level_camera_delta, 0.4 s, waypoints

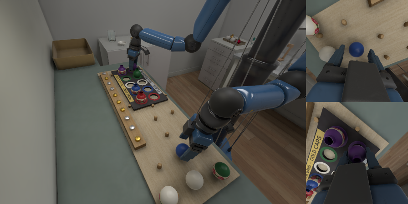R -107 451 865, -13 99 4, 29 0 96, 52. L 141 433 261, -24 97 3, 12 0 99, 74. Base. Camera 511, 4 66 75, 100 -7 0

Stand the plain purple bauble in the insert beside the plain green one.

R500516500500500500494 L500526500500500500500 B500500500
